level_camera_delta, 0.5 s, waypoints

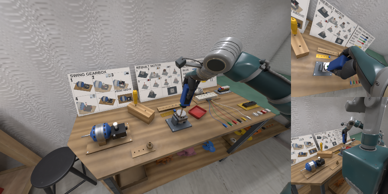R 198 260 389, -1 100 2, 7 -2 100, 36, tips 14 20 125, 20 71 125, 4 72 125, -12 69 122, -27 67 109. Base. Head -9 36. Camera 1363, 0 59 81, 100 0 0

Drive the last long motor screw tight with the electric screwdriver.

R500507500499500500485t502540485i500477493m500487496r501493498l500500500 B500500500
